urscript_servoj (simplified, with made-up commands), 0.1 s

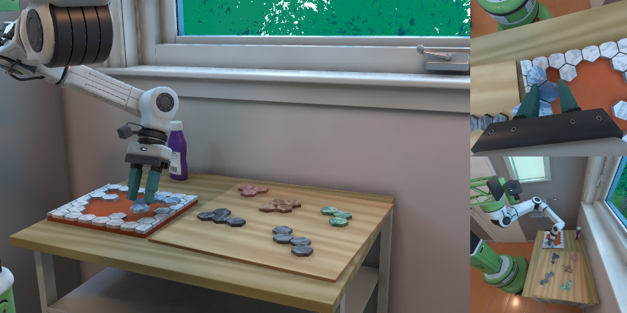R joints -51 85 119 100 -95 -84 -34, 649 40 63, -43 10 -90, 24 97 0, 37. Torso joints 374. Base. Camera -499 -452 496, 94 22 -27, 22 -98 -2
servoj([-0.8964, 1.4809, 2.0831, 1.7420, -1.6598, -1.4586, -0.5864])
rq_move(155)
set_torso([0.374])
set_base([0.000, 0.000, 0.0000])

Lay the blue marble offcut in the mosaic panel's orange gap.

servoj([-0.8805, 1.5001, 2.0863, 1.7366, -1.6158, -1.4790, -0.4426])
rq_move(187)
